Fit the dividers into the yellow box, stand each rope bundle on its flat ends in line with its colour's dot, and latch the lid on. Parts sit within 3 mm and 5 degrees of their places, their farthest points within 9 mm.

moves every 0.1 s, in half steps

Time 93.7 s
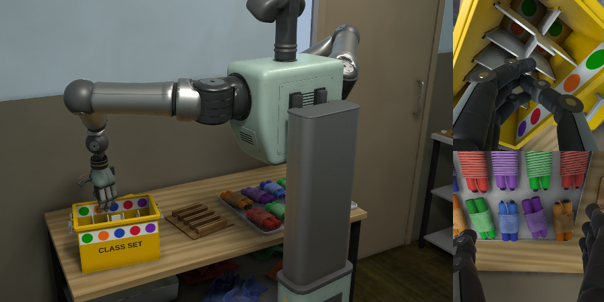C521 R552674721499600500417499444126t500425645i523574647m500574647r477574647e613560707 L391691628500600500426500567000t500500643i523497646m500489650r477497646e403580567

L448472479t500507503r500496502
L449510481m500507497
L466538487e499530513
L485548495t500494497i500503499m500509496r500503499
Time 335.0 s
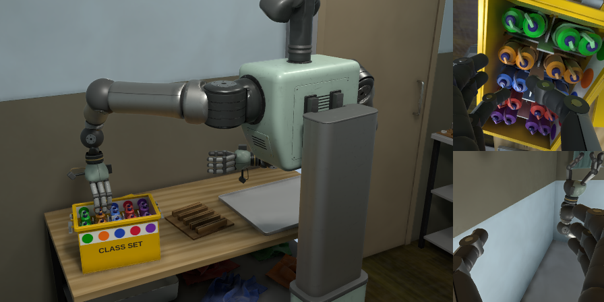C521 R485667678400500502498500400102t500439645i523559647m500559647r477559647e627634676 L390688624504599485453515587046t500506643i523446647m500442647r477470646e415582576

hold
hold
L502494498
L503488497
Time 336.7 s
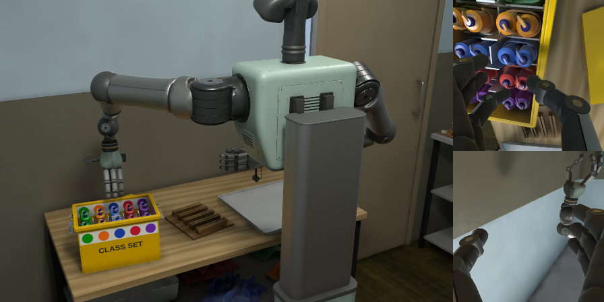C521 R502667687402500522478500402102t500439645i523559647m500559647r477559647e640634656 L397687653501599485471515594047t500506643i523446647m500442646r477470646e413581601

B503520426
B503521424
B504521422
B504521423
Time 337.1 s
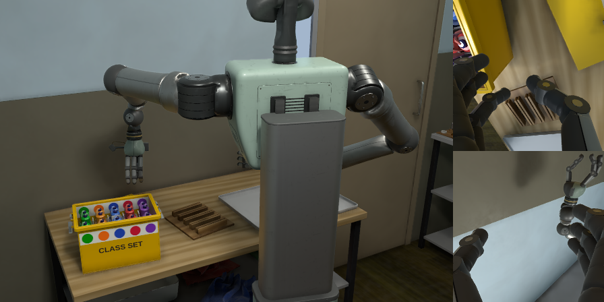C521 R522667693410500543457500410102t500439645i523559647m500559647r477559647e650634631 L413687684498599484494515599047t500506643i523446647m500442646r477470646e416581630

B504521422
B503520424
B503519428
B503518434
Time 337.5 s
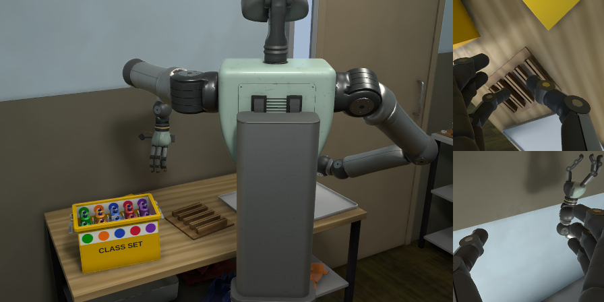C521 R544668694422500563437500422102t500439645i523559647m500559647r477559647e654634605 L435687710494599485516515597047t500506643i523446647m500442646r477470646e426581657

B502516441
B502514449
B502512458
B501509467
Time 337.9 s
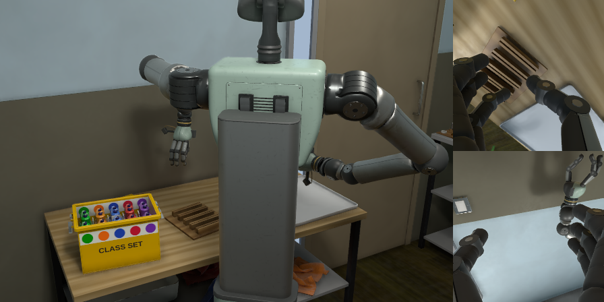C521 R558667692433500574426500433102t500439645i523559647m500559647r477559647e653634586 L454687725492599486532515594047t500506643i523446647m500442646r477470646e436581674

B500506477
B500503488
hold
hold
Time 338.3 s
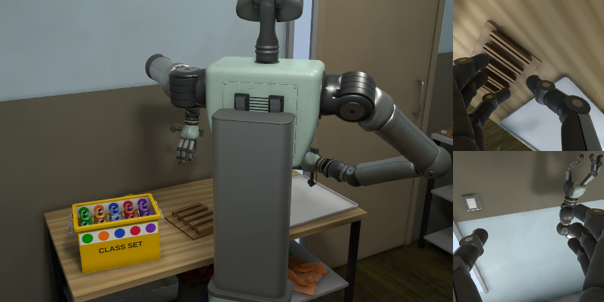C521 R563667691437500577423500437102t500439645i523559647m500559647r477559647e652634581 L459687729491599487536515592047t500506643i523446647m500442646r477470646e439581678

hold
hold
R512500491 L486498493502494500500t500523501i500526500m500530500r500502500
R529500483 L466498487502488502500
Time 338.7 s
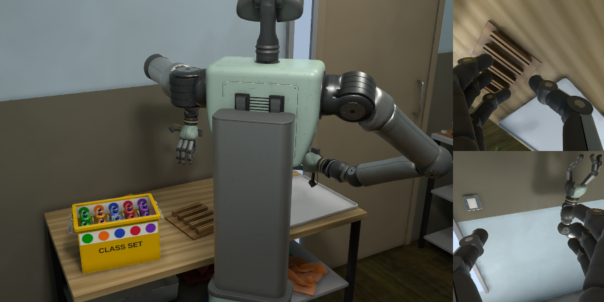C521 R564668690437500577423500437102t500439645i523559647m500559647r477559647e652634580 L457687728492599487533515593041t500515644i523457647m500456647r477471646e438581678

R553502470 L436498482504478501500t500520501
R571504459 L414502474506470501500
R584508452 L399508470506464501500m500503500
R584508452 L399510470506462501500
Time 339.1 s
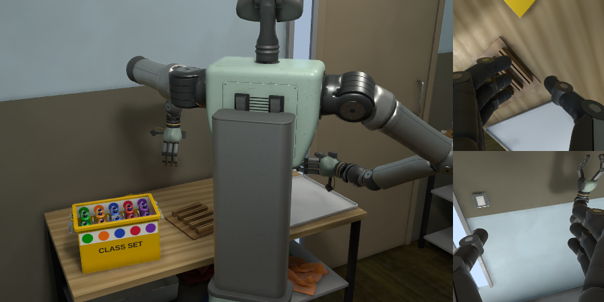C521 R580669681437500577423500437102t500439645i523559647m500559647r477559647e658627571 L438689723494599490510511599039t500529645i523472647m500472646r477472646e424582670

R588508455 L395514472506462501500
R586508456 L400516474508462500500
R588510453 L397518472506462501500
R588508453 L399518470506462501500
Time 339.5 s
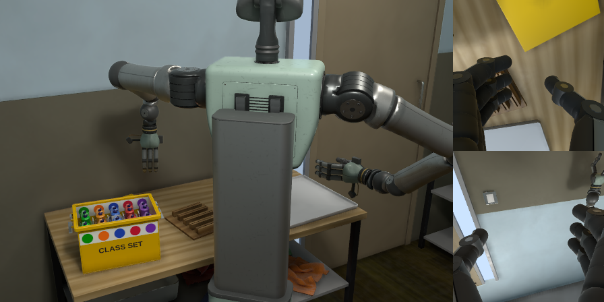C521 R597671673437500577423501437102t500439645i523559647m500559647r477559647e663618562 L419692718496600493485507599040t500529645i523472647m500472646r477472646e411584660

R586508454 L399520472506462501500
R588508453 L397524472506462499500
R586508454 L401528471506464499500
R586508456 L406534472506464499500e485514481
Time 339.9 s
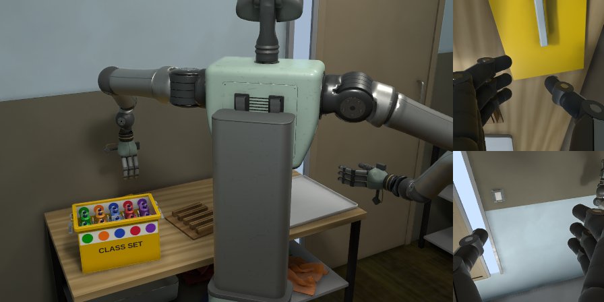C521 R618673662436500577423501436102t500439645i523559647m500559647r477559647e666612555 L394699712498600496454502589040t500529645i523472647m500472646r477472646e404587652

R584508456 L415542476506464499500e496518491
R579508460 L428546479506466499500
R560506468 L449540483504474499500
R538504479 L471528490504484499500
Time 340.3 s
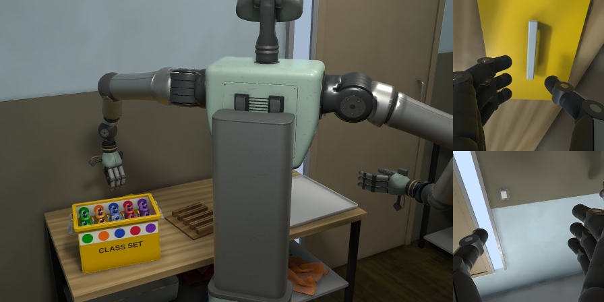C521 R633675654436500577423501436102t500439645i523559647m500559647r477559647e666609552 L380708708500600499436501576040t500529645i523472647m500472646r477472646e403592651

R516500490 L489514496502492500500
hold
hold
hold
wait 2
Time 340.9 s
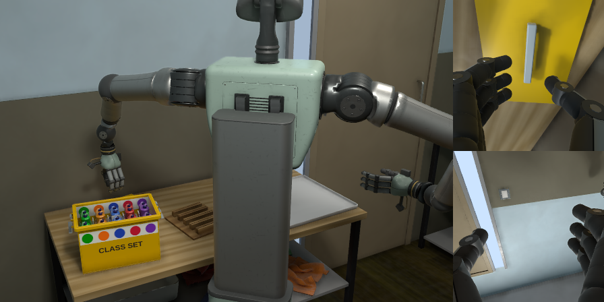C521 R634675653436500577423501436102t500439645i523559647m500559647r477559647e666610552 L379710708500600500434500575040t500529645i523472647m500472646r477472646e404594651

L501498496
hold
L502498498
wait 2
L500508498
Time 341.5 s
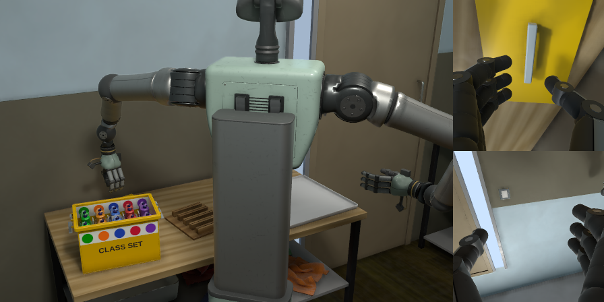C521 R634675653436500577423501436102t500439645i523559647m500559647r477559647e666610552 L379710708500600500434500575040t500529645i523472647m500472646r477472646e404594651

L500522498
L500544500
L498560500
L500564500
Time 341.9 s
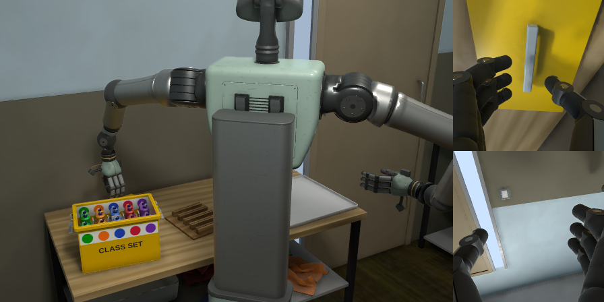C521 R634675653436500577423501436102t500439645i523559647m500559647r477559647e666610552 L379719708500600499434500575040t500529645i523472647m500472646r477472646e408601654

L500554500
L502538498
L501520496
L500506498
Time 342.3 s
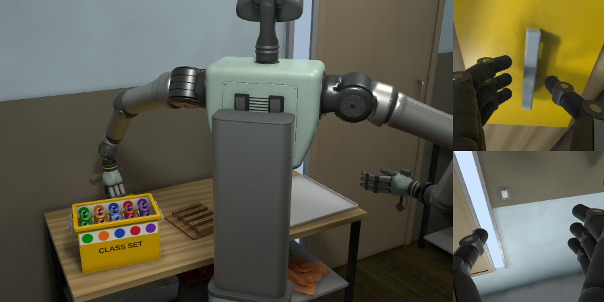C521 R634675654436500577423501436102t500439645i523559647m500559647r477559647e666610552 L379728708500600500434500575040t500529645i523472647m500472646r477472646e414609656

hold
hold
hold
L500502498t500497500i500504500m500503500r500503500
L499504496t500495500i500505500m500505500r500505500
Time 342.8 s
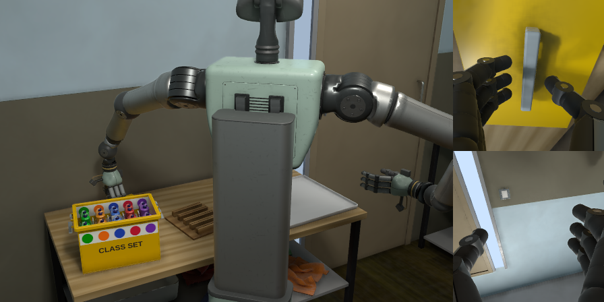C521 R634675653436500577423501436102t500439645i523559647m500559647r477559647e666610552 L379728708500600500434500575039t500529645i523472647m500472646r477472646e414610657

L501508496i500505500
L500508498t500495500i500505500m500505500r500505500
L500506500t500495500i500505500m500505500r500505500
L502504498t500495500i500505500m500505500r500505500
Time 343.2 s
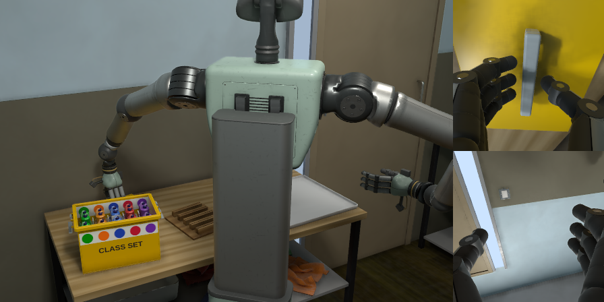C521 R634675653436500577423501436102t500439645i523559647m500559647r477559647e666610552 L379730708500600500434500575028t500523645i523479647m500478646r477478646e416612657

Lt500495500i500505500m500505500r500505500
Lt500495500i500505500m500505500r500505500
Lt500495500i500505500m500505500r500505500
Lt500495500i500505500m500505500r500505500
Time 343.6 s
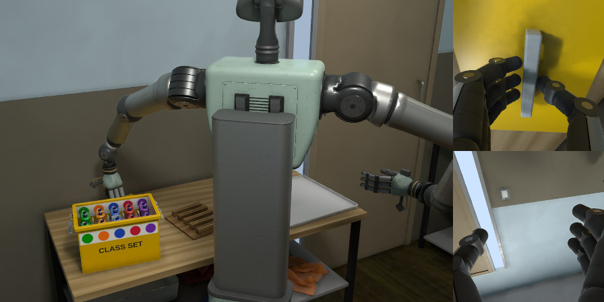C521 R634675653436500577423501436102t500439645i523559647m500559647r477559647e666610552 L379731708500600500434500575017t500518645i523484647m500484647r477484646e416613657

Lt500495500i500505500m500505500r500505500
Lt500501500i500501500m500505500r500505500
Lt500494498i500503499m500503499r500503499
Lt500483492i500509496m500507496r500507496
Lt500472485i500514494m500512494r500512494
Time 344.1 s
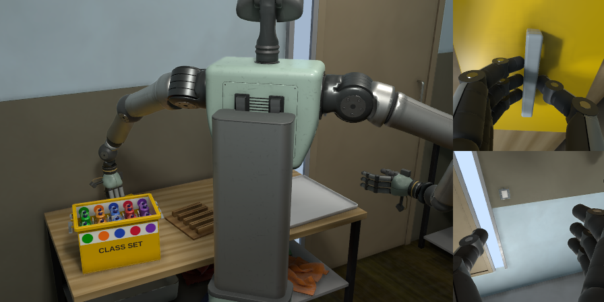C521 R634675653436500577423501436102t500439645i523559647m500559647r477559647e666610552 L379731708500600500434500575012t500517645i523487647m500487647r477487647e416613657

Lt500472484i500515493m500514494r500513494
L500494498r500514494
L500486498
L500474498t500474486
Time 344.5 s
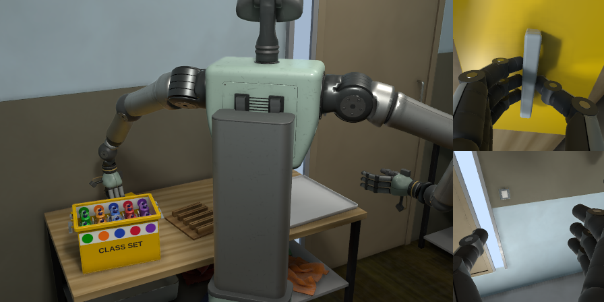C521 R634675654436500577423501436102t500439645i523559647m500559647r477559647e666610552 L379729708500600500434500575010t500514644i523487646m500487646r477487646e416612657

L500448498
L500420500
L502398498
L501386496
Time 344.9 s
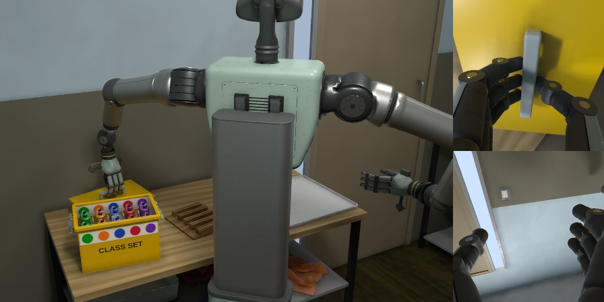C521 R634675653436500577423501436102t500439645i523559647m500559647r477559647e666610552 L379712708500600500434500575010t500514644i523487646m500487646r477487646e406597653

L501386496
L502384498500500500500
L500386498
L500394498
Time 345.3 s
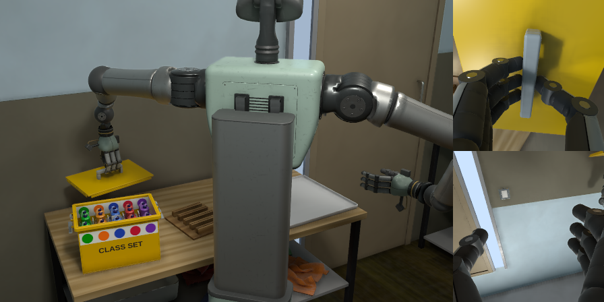C521 R634675653436500577423501436102t500439645i523559647m500559647r477559647e666610552 L379688708500600500434499575010t500514644i523487646m500487646r477487646e398585644

L502418498
L502446498
L502474500
hold
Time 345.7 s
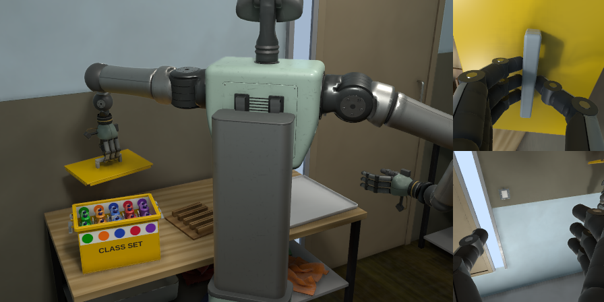C521 R634675653436500577423501436102t500439645i523559647m500559647r477559647e666610552 L379678708500600500434500575010t500514644i523487646m500487646r477487646e396582641

hold
hold
hold
B499501505
B497501515
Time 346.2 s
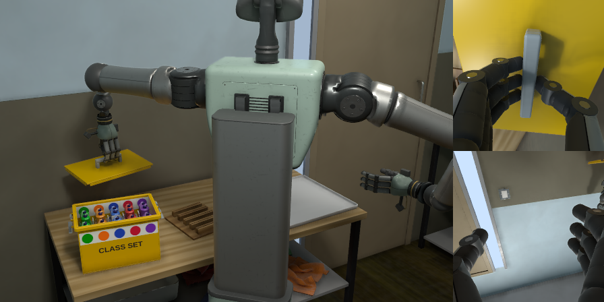C521 R634675654436500577423501436102t500439645i523559647m500559647r477559647e666610552 L379678708500600500434500575010t500514644i523487646m500487646r477487646e396582641

B494502526
L497498495 B492503536
Li500516494m500515494r500515494 B490505544
B487505553
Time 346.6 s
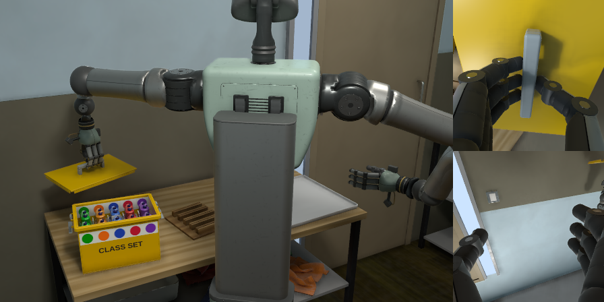C521 R622675662428500570430501428102t500439645i523559647m500559647r477559647e664610564 L362678689500600500426500567010t500514644i523487646m500487646r477487646e386582624

B485505561
B484506568
B484506571
B483506575
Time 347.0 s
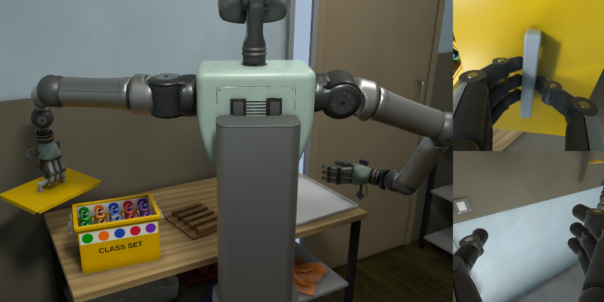C521 R596675674416500554446501416102t500439645i523559647m500559647r477559647e657610586 L336678648500600500414500551010t500514644i523487647m500487646r477487646e373582589

B482506579
B482507579
B482507579
B483506574
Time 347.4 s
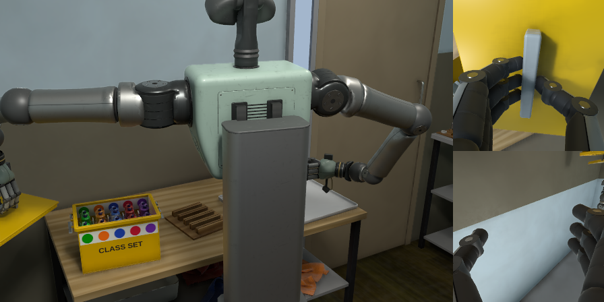C521 R563675681405500532468501405102t500439645i523559647m500559647r477559647e644610611 L317678594500600500404500529010t500514644i523487647m500487646r477487646e367582546

B484506571
B485506567
B486505561
B488504553
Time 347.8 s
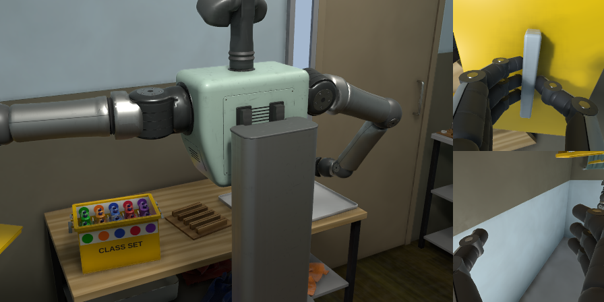C521 R534675681401500512488501401102t500439645i523559647m500559647r477559647e627610629 L311678545500600500400500509010t500514644i523487647m500487646r477487646e370582508

B490504545
B492503535
B494502526
R504500501 Lt500475487i500516492m500515493 B497502516
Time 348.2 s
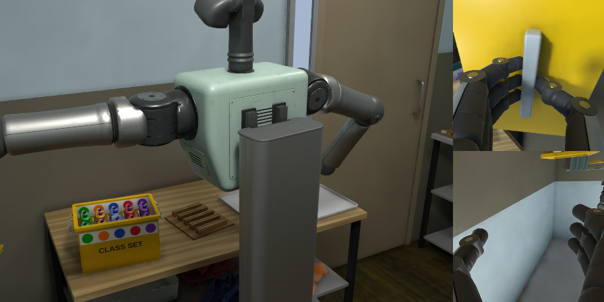C521 R519675678400500501499501400102t500439645i523559647m500559647r477559647e617610637 L313678518500600500400500498010t500514644i523487647m500487646r477487646e375582488

hold
hold
hold
hold
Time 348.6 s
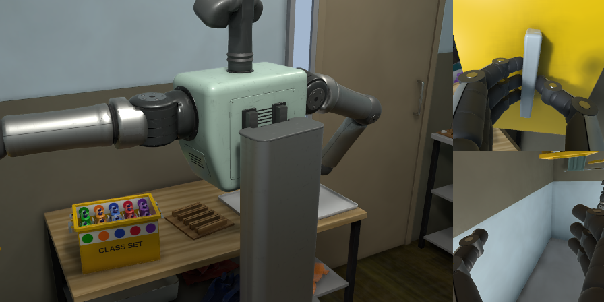C521 R517675678400500500500501400102t500439645i523559647m500559647r477559647e616610638 L312678516500600500400500497010t500515644i523487646m500487646r477487646e375582487

hold
hold
hold
hold
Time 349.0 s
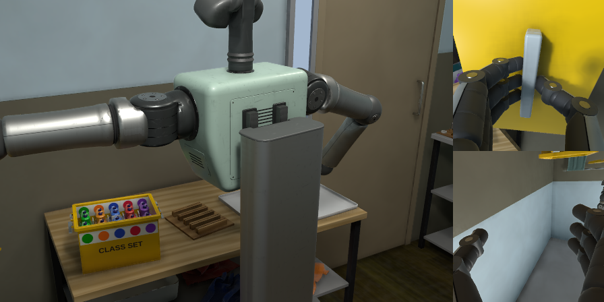C521 R518675678400500500500501400102t500439645i523559647m500559647r477559647e616610638 L313678516500600500400500497010t500515644i523487646m500487646r477487646e375582486

hold
L510494510500504500500
L524490523500508500500
L539486546500514500500
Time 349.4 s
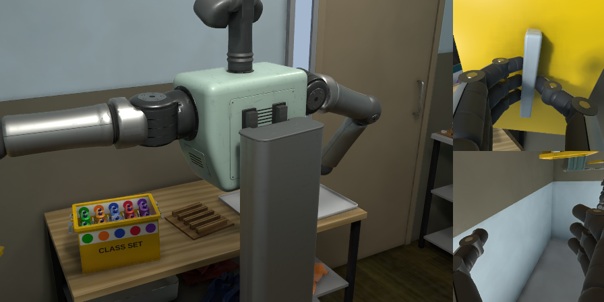C521 R518675678400500500500501400102t500439645i523559647m500559647r477559647e616610638 L315678518500600500400500500010t500515644i523487646m500487646r477487646e376582486

L554484568500522500500
L565486580500526500500
L568488583500526500500
L569492587500528500500
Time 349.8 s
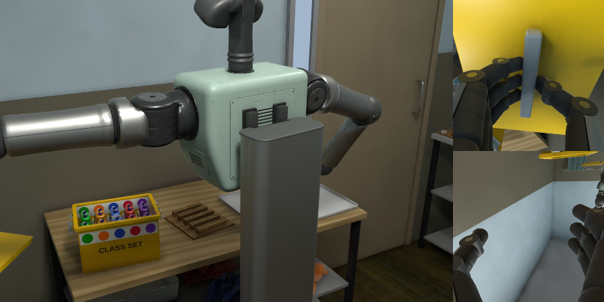C521 R518675678400500500500501400102t500439645i523559647m500559647r477559647e616610637 L327675535499600500402499518010t500515644i523487646m500487646r477487646e376582485

L568494585500526500500
L568494585502526498500
Re498504500 L566494582502526498500e487490544
L566496583500528500500
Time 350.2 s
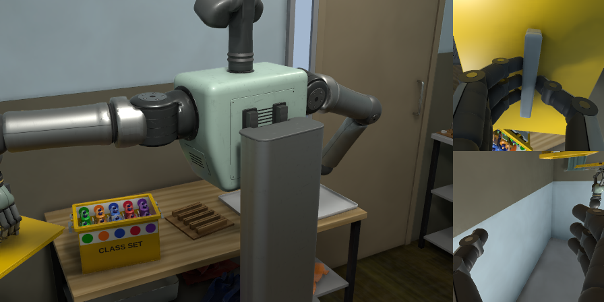C521 R518675678400500500500501400102t500439645i523559647m500559647r477559647e616610637 L340675551500600500406500534010t500515644i523487646m500487646r477487646e374581492

L569496587500528500500
L570498585500526500500
L568498583502526500500
L566498582502528498500
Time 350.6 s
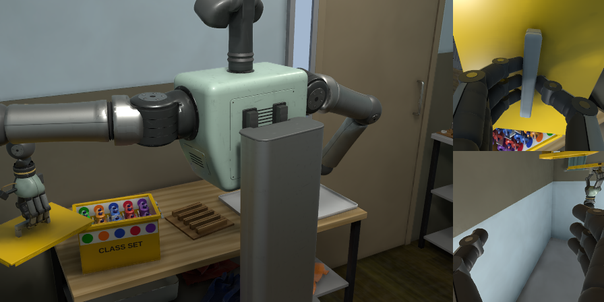C521 R518675678400500500500501400102t500439645i523559647m500559647r477559647e616610637 L356675572499600500417500555010t500515644i523487646m500487646r477487646e371580505

L568500583500528498500e494484583
L568500583500526500500e497476587
L566498583502526502500e503482585
L566502583502526500500
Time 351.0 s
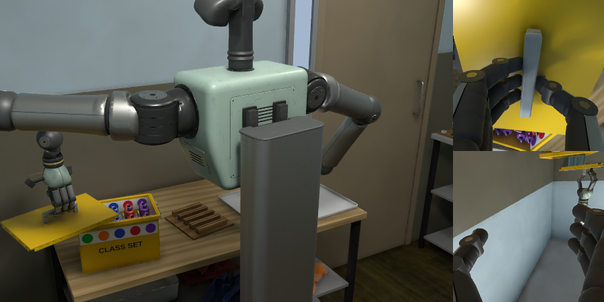C521 R518675678400500500500501400102t500439645i523559647m500559647r477559647e616609637 L368675588500600500428500569010t500515644i523487646m500487646r477487646e370576523

L566504582500526500500
L568504583500528500500
L568504583502528500500
R502498498 L566506583502526500500
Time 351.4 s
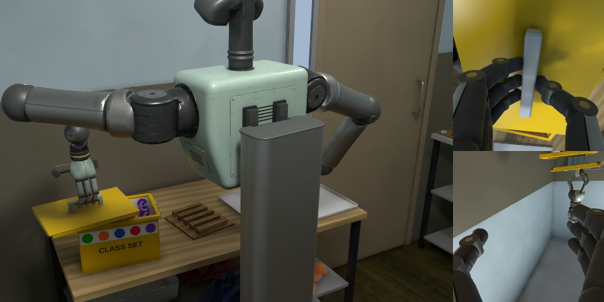C521 R518675678400500500500501400102t500439645i523559647m500559647r477559647e616609637 L383677607500600500444500583010t500515644i523487646m500487646r477487646e374577543

L566510582502526500500t500476488i500516493r500516493e537506592
L562516576500526500500e541504591
L554518566500524500500
L542516550502518500500
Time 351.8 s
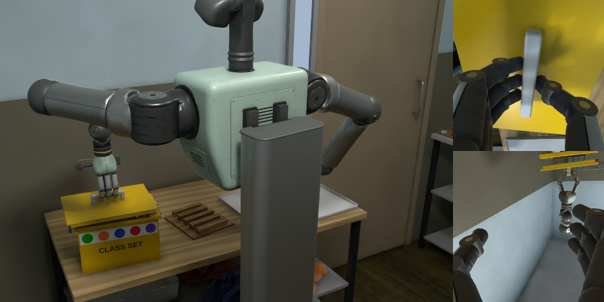C521 R518675678400500500500501400102t500439645i523559647m500559647r477559647e616609637 L398680627500600499463501593010t500515644i523487646m500487646r477487646e383579562

L523514528502510500500
L508506508502506500500
hold
hold
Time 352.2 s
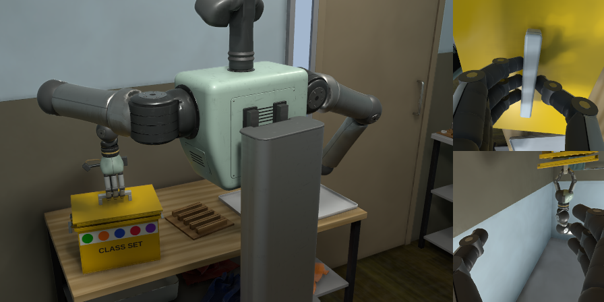C521 R518675678400500500500501400102t500439645i523559647m500559647r477559647e616609637 L401683631500600500468500595010t500515644i523487646m500487646r477487646e385580565

hold
hold
hold
hold
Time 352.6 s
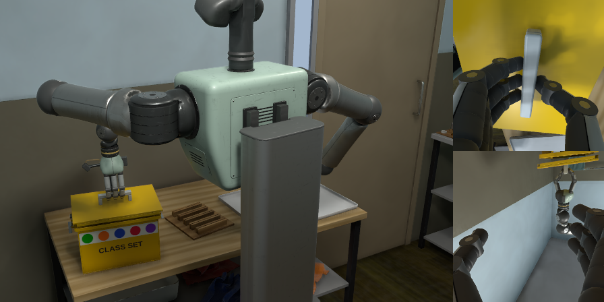C521 R518675678400500500500501400102t500439645i523559647m500559647r477559647e616609637 L401683631500600500468500595010t500515644i523487646m500487646r477487646e385580565

hold
L497498495
hold
hold
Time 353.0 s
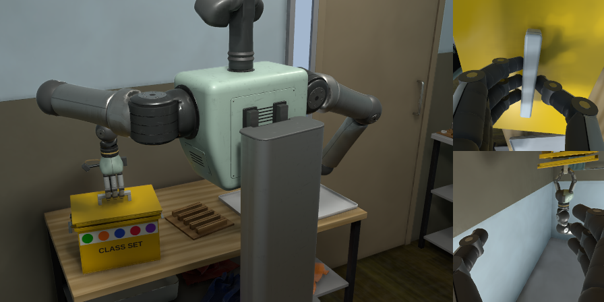C521 R518675678400500500500501400102t500439645i523559647m500559647r477559647e616609637 L401683631500600500468500595010t500515644i523487646m500487646r477487646e385580565

hold
L500502498498500498500
L498506498495498497500
L498512498493498497500
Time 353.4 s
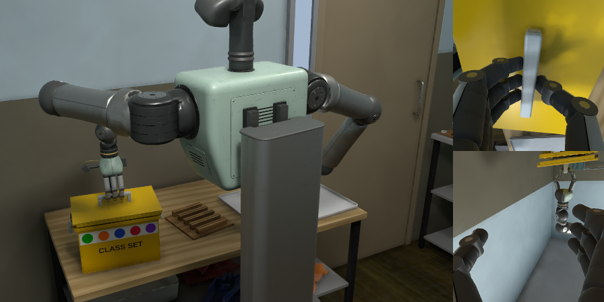C521 R518675678400500500500501400102t500439645i523559647m500559647r477559647e616609637 L400684631502600498467503595010t500515644i523487646m500487646r477487646e386581566

L498514498
L499516496498500498500
L499514496
L501512496
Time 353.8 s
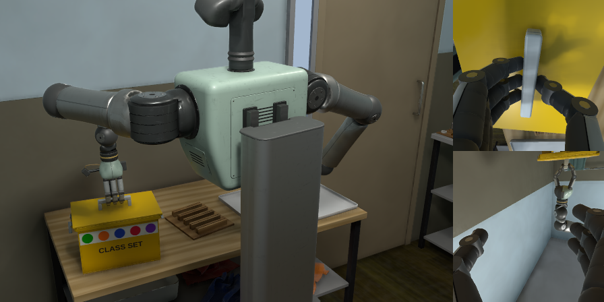C521 R518675678400500500500501400102t500439645i523559647m500559647r477559647e616609637 L400688631503600495468505594010t500515644i523488646m500487646r477487646e388583569

L500508498
hold
hold
hold
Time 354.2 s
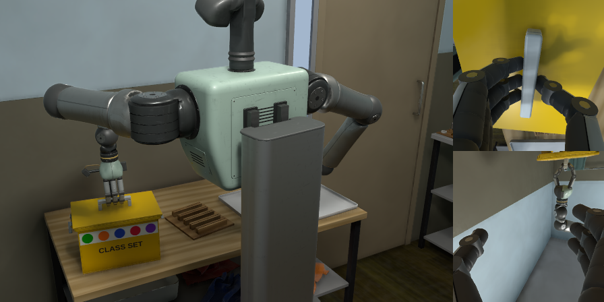C521 R518675678400500500500501400102t500439645i523559647m500559647r477559647e616609637 L400688631502600496468505594010t500515644i523488646m500487646r477487646e388584569

R495500495504502499500r500501500 L499506496t500481492i500511496m500512496r500512495
R489502488508504498500t500496500i500504500m500504500r500504500 Lt500493498i500504499m500504499r500504499
R479506478516506496500t500492500i500508500m500508500r500508500 Lt500501500i500499500m500499500r500499500
R471510472521510495500t500490500i500510500m500510500r500510500
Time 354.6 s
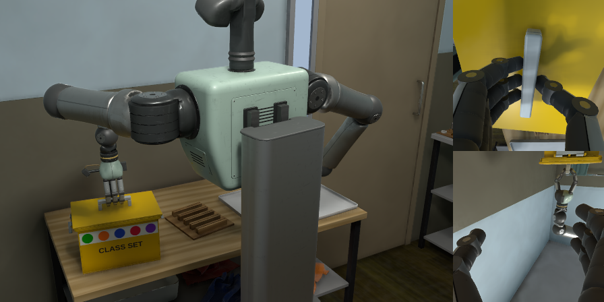C521 R515676675400501504496509401112t500435645i523565647m500564647r477564647e616609637 L400688631502600496468505594013t500516644i523486646m500486646r477486646e388584569

R466512467525512492500t500492501i500508500m500508500 L499504496t500501500
R465512465527510492500t500492500i500508500m500508500r500507500 L499498496t500501500i500499500m500499500r500499500
R467512464527510492500t500494500i500505500r500505500 L501480496t500503500i500497500m500497500r500497500
R467512464527512492500 L499464496t500507500i500491500m500492500r500492500
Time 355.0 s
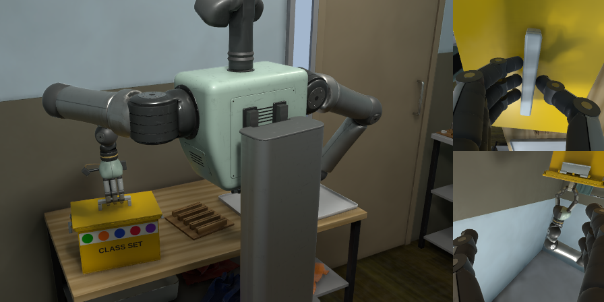C521 R508680669401505513489529405126t500425645i523574647m500574647r477574646e616610637 L400686631502600496467505594017t500518645i523484646m500484646r477484646e387583568

R467510464526512490500 L495452495504502499500t500511500i500489500m500489500r500489500
R465512465526510490500 L490444490508504498500t500513500i500488500m500488500r500488500
R463512465526510490500 L474444483518506498500t500513500i500488500m500488500r500488500
R463514463526510488500 L458450477526510496500t500513500i500488500m500488500r500488500
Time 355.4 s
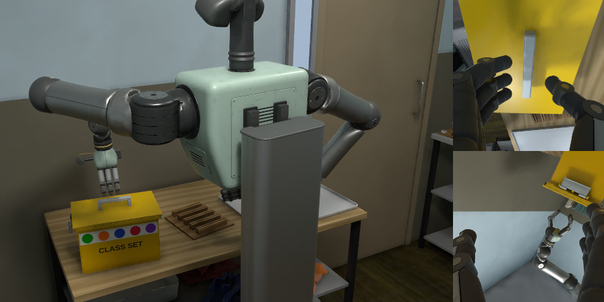C521 R500683662403509523484548414126t500424645i523574647m500574647r477574646e615614636 L397675629504600505471496596044t500532645i523470647m500470646r477470646e382577560

R465512463524510488500 L447458467530512495500t500513500i500488500m500488500r500488500
R465512463526510488500 L442464462534512494500t500513500i500488500m500488500r500488500
R465512465526508486500 L441472458536512496500t500513500i500488500m500488500r500488500
R466514467526508486500 L440480454536512498500t500513500i500488500m500488500r500488500
